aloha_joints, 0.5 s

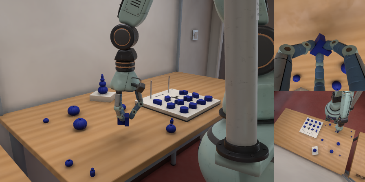R joints -26 15 135 -9 22 -13, 286 151 77, 0 0 -100, 68 73 1, 17, tips 0 -18 147, 14 9 147, -13 8 147. Torso joints 276. Base. Camera -219 616 365, 67 -69 -29, -72 -70 0
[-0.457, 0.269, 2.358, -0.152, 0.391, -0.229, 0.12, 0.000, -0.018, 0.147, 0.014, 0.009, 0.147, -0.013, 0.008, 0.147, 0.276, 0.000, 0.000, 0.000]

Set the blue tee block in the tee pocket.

[-0.120, 0.157, 2.362, -0.029, 0.493, -0.001, 0.01, 0.000, -0.008, 0.143, 0.003, 0.002, 0.141, -0.003, 0.001, 0.141, 0.276, 0.000, 0.000, 0.000]
